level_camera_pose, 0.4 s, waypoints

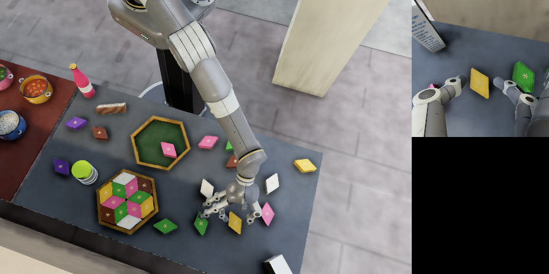R 129 1156 182, -10 80 -59, -99 0 16, 55, tips 0 -40 176, 30 124 157, 0 38 178, -30 124 157. Camera 2034, 1 92 40, 100 -2 0
R532789295490580441401500516055t500500500i500500500m500500500r500500500

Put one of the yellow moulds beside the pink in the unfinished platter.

R532799295491580440401500515055
